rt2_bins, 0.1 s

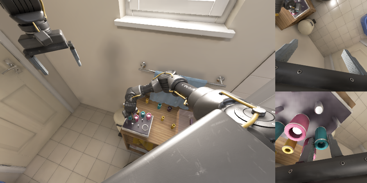R 498 -167 100, 17 1 -99, -6 100 0, 33. L 556 65 626, 0 0 -100, 0 100 0, 110. Base. Camera 118 -37 866, 58 -31 -76, -47 -88 0

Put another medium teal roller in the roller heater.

0 128 128 128 128 128 128 163 128 128 128 128 128 128 0 128 128 128
